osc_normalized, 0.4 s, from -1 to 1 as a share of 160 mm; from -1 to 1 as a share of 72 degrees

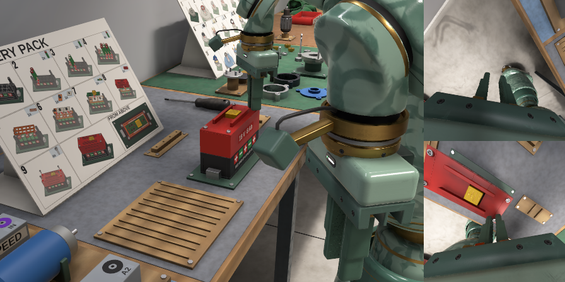R 365 -107 111, 0 0 -100, 26 -96 0, 8. L 365 485 176, 0 0 -100, 14 -99 0, 21. Base. Camera 509 838 467, -5 -90 -42, -100 6 0

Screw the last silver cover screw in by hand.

[-0.004, -0.001, -0.007, 0.003, 0.002, -0.710, 1.00, 0.000, 0.000, 0.000, 0.000, 0.000, 0.000, 0.61, 0.000, 0.000, 0.000]
